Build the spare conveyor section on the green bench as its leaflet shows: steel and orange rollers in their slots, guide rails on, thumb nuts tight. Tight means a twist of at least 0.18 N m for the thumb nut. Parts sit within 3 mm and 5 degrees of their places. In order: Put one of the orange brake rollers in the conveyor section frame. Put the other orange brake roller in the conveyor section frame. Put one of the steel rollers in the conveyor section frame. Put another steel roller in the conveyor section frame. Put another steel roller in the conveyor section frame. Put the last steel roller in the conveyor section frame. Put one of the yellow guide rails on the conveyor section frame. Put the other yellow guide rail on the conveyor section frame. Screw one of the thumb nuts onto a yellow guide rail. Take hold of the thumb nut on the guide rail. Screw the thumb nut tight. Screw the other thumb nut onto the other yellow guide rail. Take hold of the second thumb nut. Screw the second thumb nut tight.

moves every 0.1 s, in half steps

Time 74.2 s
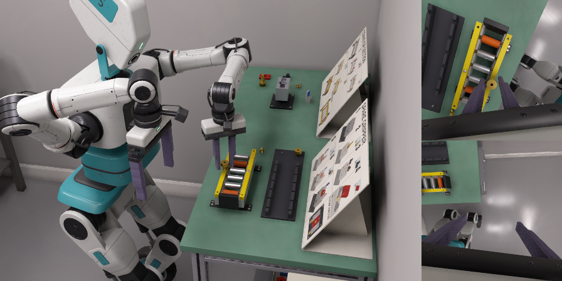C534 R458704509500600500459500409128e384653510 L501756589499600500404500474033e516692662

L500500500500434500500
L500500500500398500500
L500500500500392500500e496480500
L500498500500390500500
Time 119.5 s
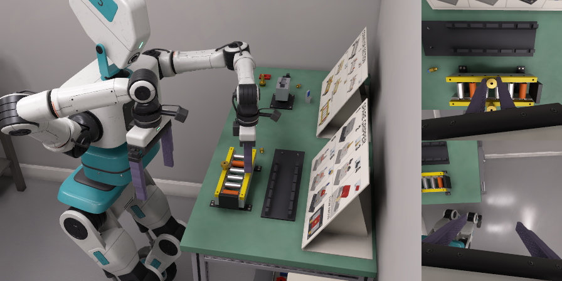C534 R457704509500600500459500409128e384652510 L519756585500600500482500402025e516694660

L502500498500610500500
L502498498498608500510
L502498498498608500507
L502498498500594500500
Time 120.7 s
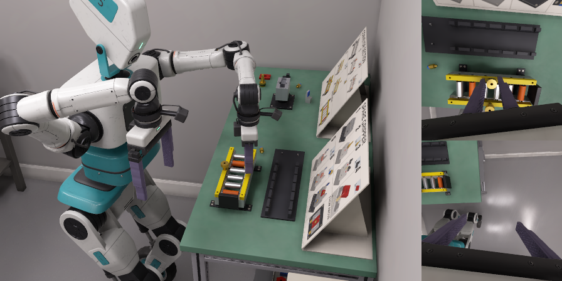C534 R457704509500600500459500409128e384652510 L520756585500600500509500400031e516693660

L500500500500392500500
L500500500500392500500
L498500500500390500500
L498500500500390500500e496482500
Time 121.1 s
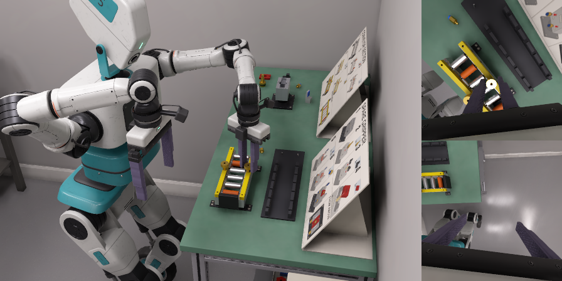C534 R457704509500600500459500409128e384652510 L520756585500600500580500440031e515692660

L500500500500392500500
L500500500500392500500
L500500500500392500500
L500498500500392500500
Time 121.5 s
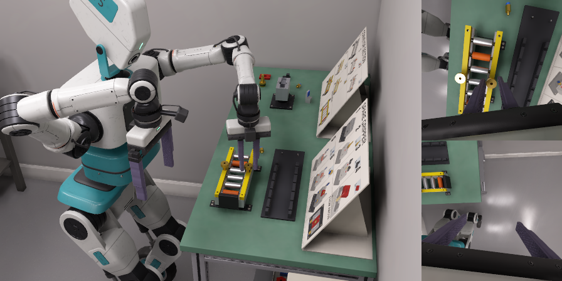C534 R457704509500600500459500409128e384653510 L520756585500600500600500508031e515688660

L500500500500390500500
L502500500500390500500
L500500500500392500500
L500500500502392500500
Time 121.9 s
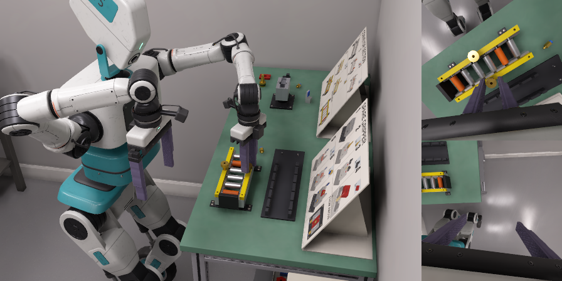C534 R457704509500600500459500409128e384652510 L520756585500600500552500585031e514686660

L500500500502390500500
L500500500500390500500e494478498
L500500500500392500500
L500500500500392498500
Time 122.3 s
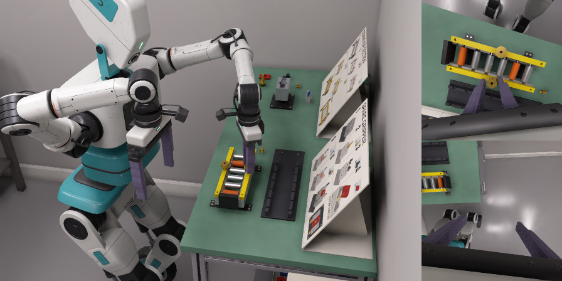C534 R457704509500600500459500409128e384652510 L520756585499600500471500596031e513682659

L500500500500390498500
L500500500500390500468
L500500500500392502500
L500500500500400500500
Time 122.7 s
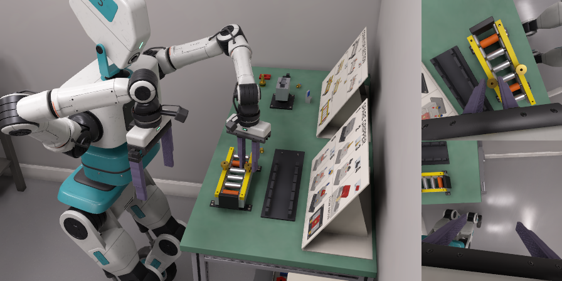C534 R457704509500600500459500409128e384652510 L520756585500600500410500543031e511679659

L500498500500438500500
L500500500500478500500
hold
hold
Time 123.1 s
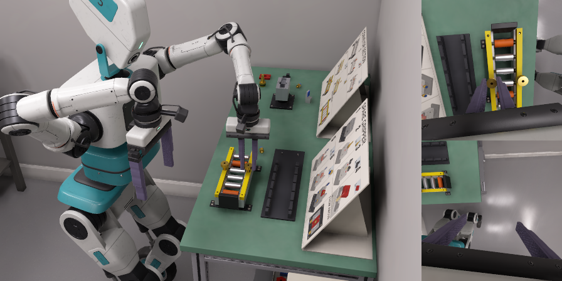C534 R457704509500600500459500409128e384652510 L519756585500600500401500516024e511677659

hold
hold
L502500498500548500500
L502500498500594500500
L502500498500608500500
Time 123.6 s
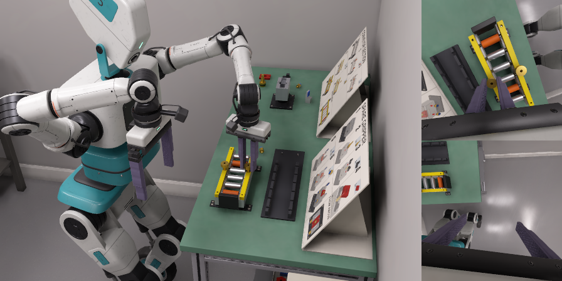C534 R457704509500600500459500409128e384652510 L519756585500600500413500548024e511679659

L502500500500610500500
L502500500500612500500
L500500500500610500500e504512500
L500500498500608500500
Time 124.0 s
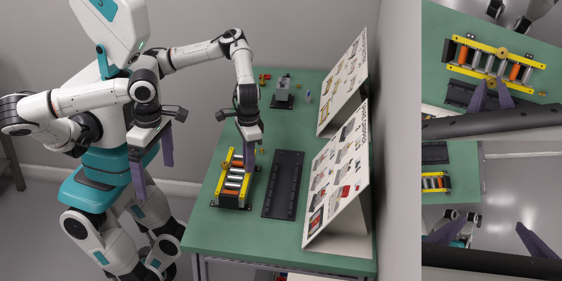C534 R457704509500600500459500409128e384652510 L520756585500600500488500599024e513683659

L500500500500610502500
L500500500500610502500
L500500500500608500500
L502500500498610500500
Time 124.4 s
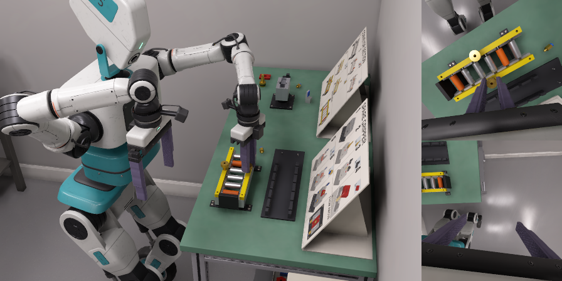C534 R457704509500600500459500409128e384652510 L520756585500600500565500576024e514686659

L502500500500610500500
L502500500500608500500
L500500500500608500500e502506502
L502500500500610502500
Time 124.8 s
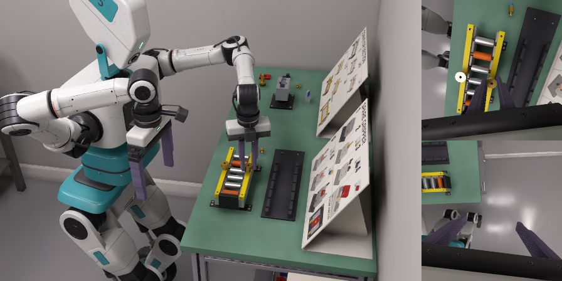C534 R457704509500600500459500409128e384652510 L519756585500600500600500502024e515689660

L502500500500610502500
L502498500498608500500
L502498500498608500500
L502498500500610500500
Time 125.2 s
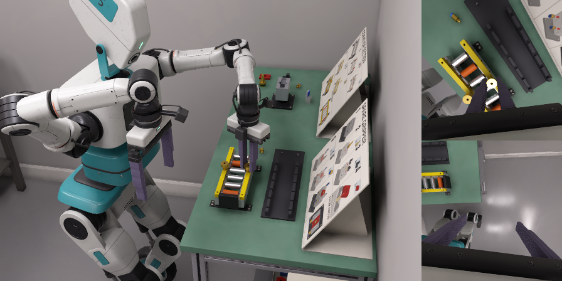C534 R457704509500600500459500409128e384652510 L519756585500600500568500427024e515692660

L502498500500610500500
L502498500500608500500
L502498500500608500500
L502498500500610500500e500502498
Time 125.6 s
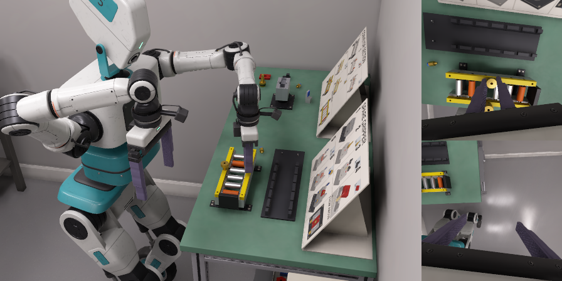C534 R457704509500600500459500409128e384652510 L519756585500600500492500400024e516694660

L502498500500610500500
L502498500500608500500
L502498498500608500510
L502498498498610500508
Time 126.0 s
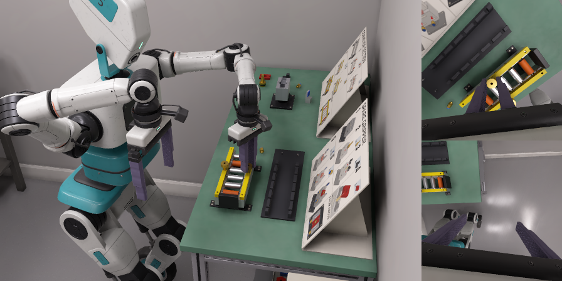C534 R457704509500600500459500409128e384652510 L519756585500600501427500431024e516696659

L502498498498594500500
L502498500500516500500
L500498500500436500500
L498500500500400500500e498486500
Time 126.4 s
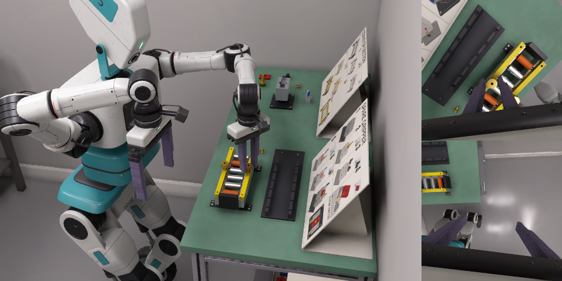C534 R458704509500600500459500409128e384652510 L520756585500600500424500435032e516696659

L500500500500392500500
L500500498500392500500
L498502498500394500500
L500500500500394500500
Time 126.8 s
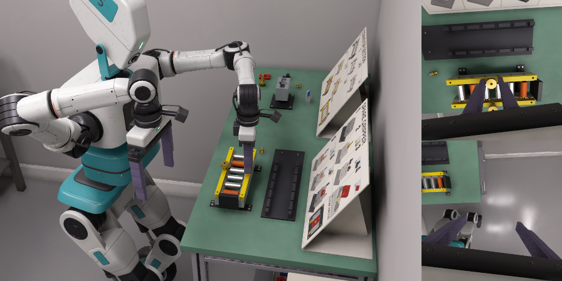C534 R457704509500600500459500409128e384652510 L520756585500600500496500400032e516694659

L500500502500392500500
L500500500500392500500
L500500500500394500500
L500500500500394500500
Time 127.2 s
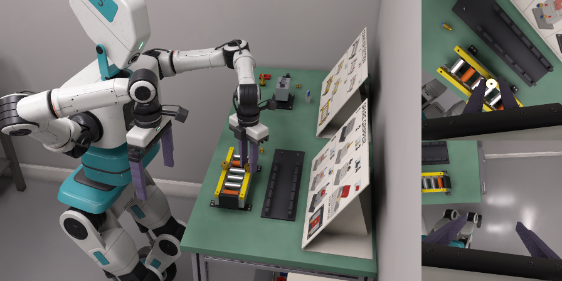C534 R457704509500600500459500409128e384652510 L520756585500600500563500422032e515692659

L500500500500392500500e496482502
L500500500500392500500
L500498500500394500500
L500500500500394500500
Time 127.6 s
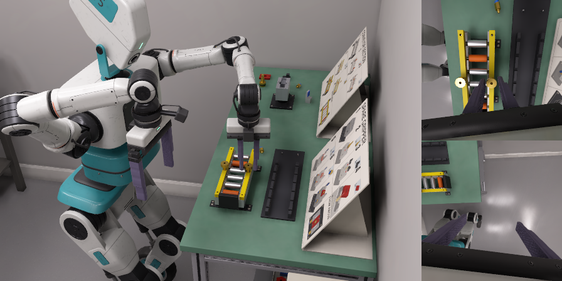C534 R457704509500600500459500409128e384652510 L520756585499600500600501503032e515689660

L500500500500392500500
L500500500500392500500
L500500500500394498500
L500500500500394498500
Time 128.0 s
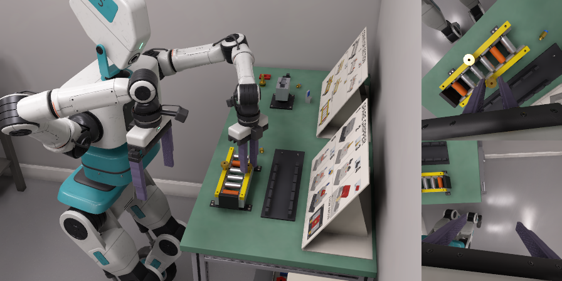C534 R458704509500600500459500409128e384652510 L520756585500600500566500575032e514687660

L500500500500392500500
L500500500500392502500
L500500500500394500500
L500500500502394500500e492478496
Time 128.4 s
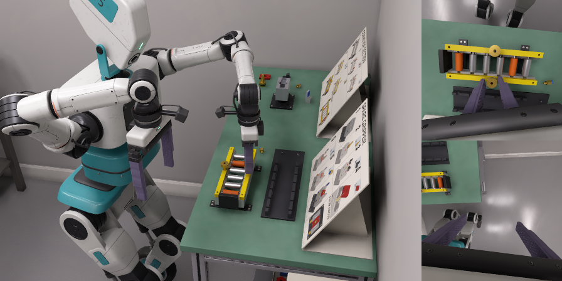C534 R458704509500600500459500409128e384652510 L520756585500600500490500599032e514685660

L500500500502392500468
L500498500500392500500
L500500500500408500500
L500500500500484500500
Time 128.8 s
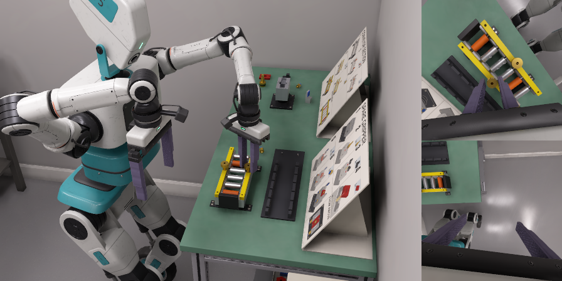C534 R457704509500600500459500409128e384652510 L520756585500600500429500570027e512680659

L500500500500562500500
L502500500500598500500
L500500500500604500500
L500500500498604500500
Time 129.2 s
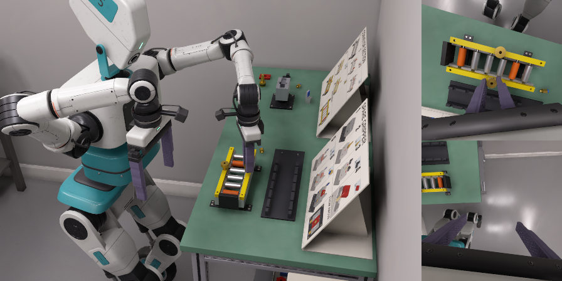C534 R457704509500600500459500409128e384652510 L520756585500600500493500600025e513683659

L500500500498604500500
L500500500500604500500
L500500500500604500500
L500500500500604502500e502508502
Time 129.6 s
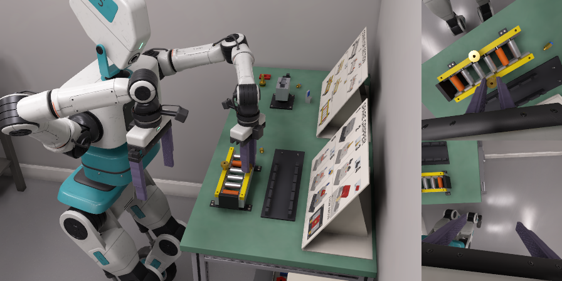C534 R457704509500600500459500409128e384652510 L520756585500600500567500575025e514687659

L500500500500604502500
L500500500500602500500
L502500500498602500500
L502500500498604502500
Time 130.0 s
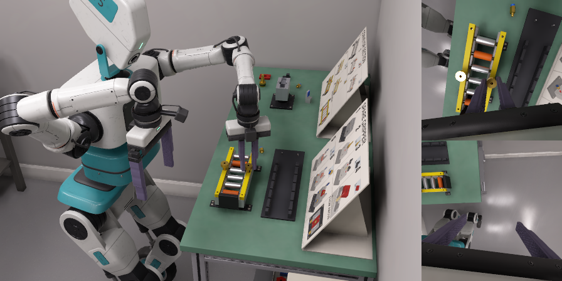C534 R457704509500600500459500409128e384652510 L519756585500600500600500505025e515689660

L502500500500604502500
L502500500500604500500
L502498500500604500500
L502498500500604500500
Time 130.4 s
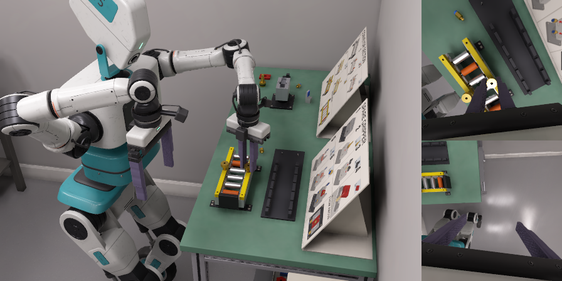C534 R457704509500600500459500409128e384652510 L519756585500600500580500440025e515692660

L502498500500604500500e500500500
L502498500500604500500
L502498500500604500500
L502498500500602500500
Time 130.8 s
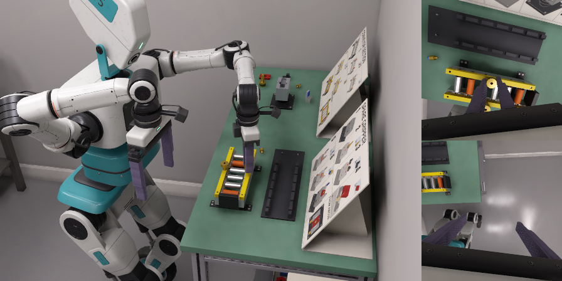C534 R457704509500600500459500409128e384652510 L519756585500600500503500400025e516693660

L502498500500602500500
L502498500500604500500
L502498500500604500500
L502498498500604500500
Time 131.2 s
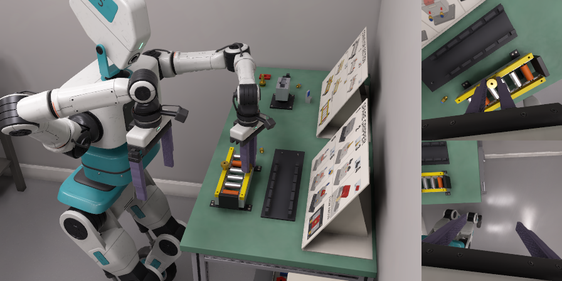C534 R458704509500600500459500409128e384652510 L520756585500600500431500427025e516695660

L500498500500598500500
L500500502500562500500
L500500502500524500500
hold
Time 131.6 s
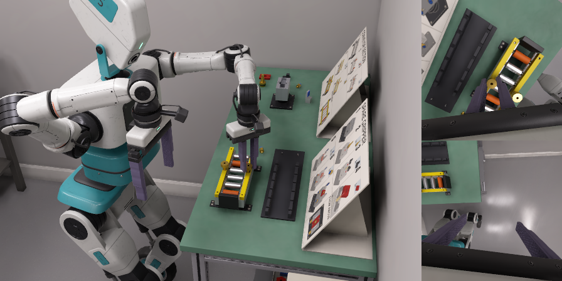C534 R457704509500600500459500409128e384652510 L520756585500600500410500457024e516697659

hold
L500500500500520500500
L500500500500534500500
L500500500500526500500
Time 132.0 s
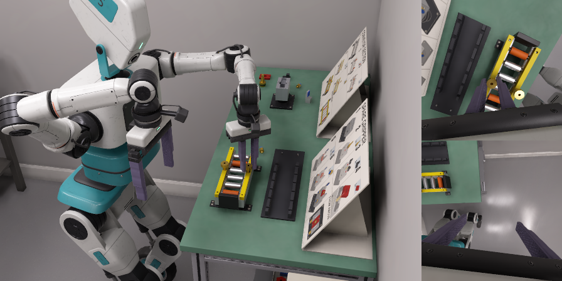C534 R457704509500600500459500409128e384652510 L520756585500600500404500471025e516697659

hold
hold
L500500502500500500510
hold
hold
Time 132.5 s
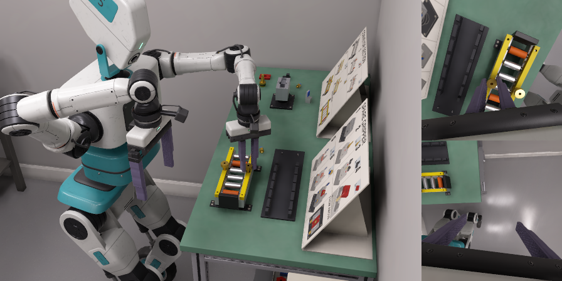C534 R457704509500600500459500409128e384652510 L520756585500600500404500472033e516697659

hold
L500494498
L500472498
L498446500500500500512
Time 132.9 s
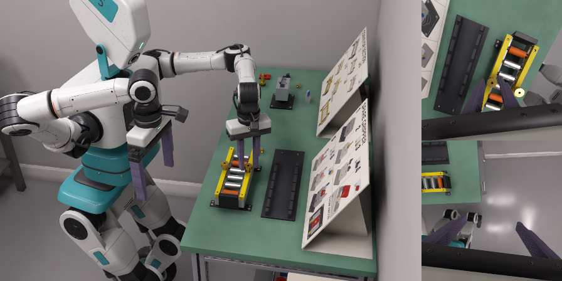C534 R458704509500600500459500409128e384652510 L520753585500600500404500472035e516696659

L490424502
L482412504500500500516e488448496
L476408506
L474412506502500500507
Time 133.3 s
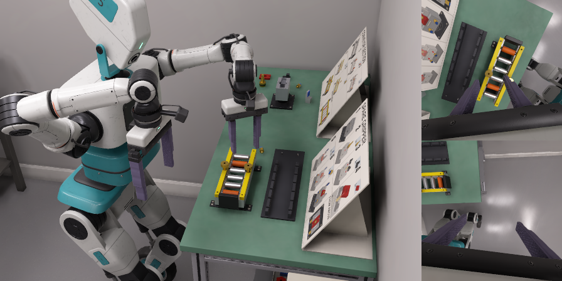C534 R457704509500600500459500409128e384652510 L516735586500600500404500472063e514685659

L478430506
L484452504e488468498
L492476502e492478502
L498492500
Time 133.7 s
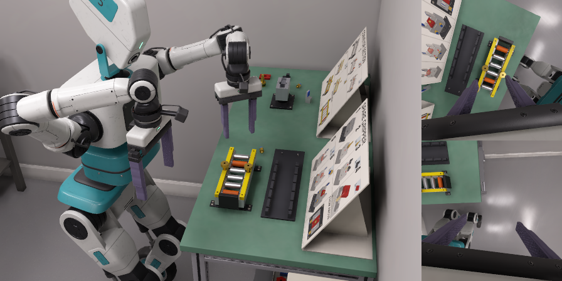C534 R457704509500600500459500409128e384652510 L513723586500600500404500472070e511679658

hold
hold
hold
hold
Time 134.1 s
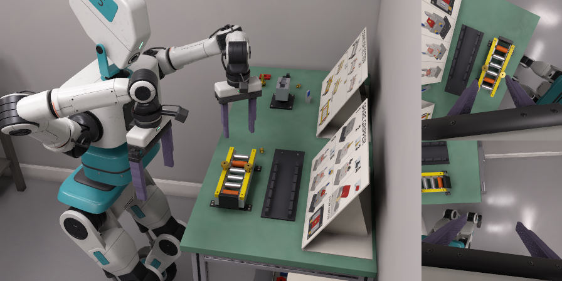C534 R457704509500600500459500409128e384652510 L512723586500600501404500472070e511678658

hold
hold
hold
hold
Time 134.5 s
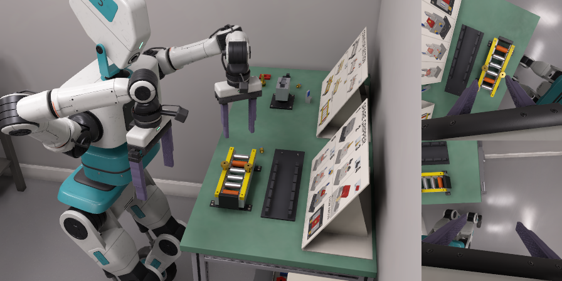C534 R457704509500600500459500409128e384652510 L513723586500600501404500472070e511678658

done
